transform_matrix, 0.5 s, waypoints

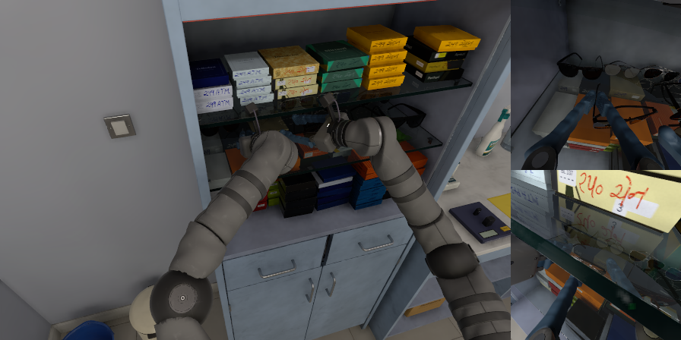R 801 -39 91, 81 47 -34, 58 -73 36, 44. L 836 86 56, 90 10 -42, 11 -99 -1, 2. Camera 123 197 548, 74 -14 -65, -20 -98 -1
right matrix: 0.079 0.580 0.811 0.801 0.494 -0.729 0.474 -0.039 0.866 0.363 -0.344 0.091; gripper: 0.044
left matrix: 0.416 0.106 0.903 0.836 0.036 -0.994 0.100 0.086 0.909 -0.009 -0.417 0.056; gripper: 0.002

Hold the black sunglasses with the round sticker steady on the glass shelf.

right matrix: 0.080 0.580 0.811 0.800 0.494 -0.729 0.473 -0.040 0.866 0.363 -0.344 0.091
left matrix: 0.416 -0.087 0.905 0.829 -0.039 -0.996 -0.078 0.111 0.908 -0.003 -0.418 0.053; gripper: 0.000
